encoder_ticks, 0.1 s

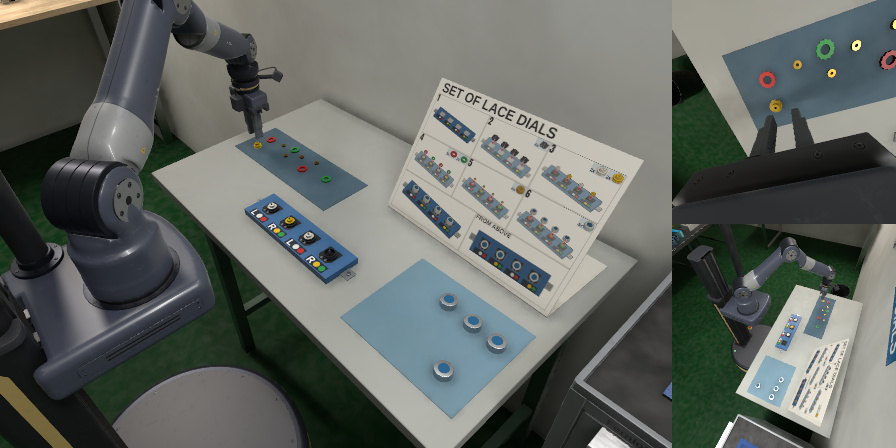R joints -37 61 59 0 59 36, 525 348 59, 0 0 -100, 1 -100 0, 24. Torso joints 525. Base. Camera -6 -703 710, 45 61 -65, 77 -63 -6
1629,2747,2723,2049,2720,2458,24,525,0,0,2048

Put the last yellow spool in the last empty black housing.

1622,2776,2690,2051,2721,2464,24,525,0,0,2048
